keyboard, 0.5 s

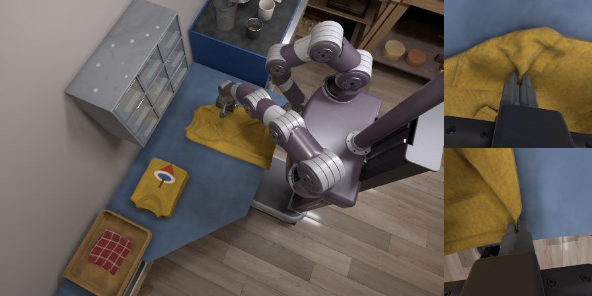R 302 1169 557, -17 98 7, 38 0 93, 3. L 22 1175 610, 0 100 0, 92 0 -40, 5. Base. Camera 1957, 0 94 33, 100 0 0

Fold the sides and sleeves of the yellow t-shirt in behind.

R> z2 L> a4 r17 s2 e2 z2
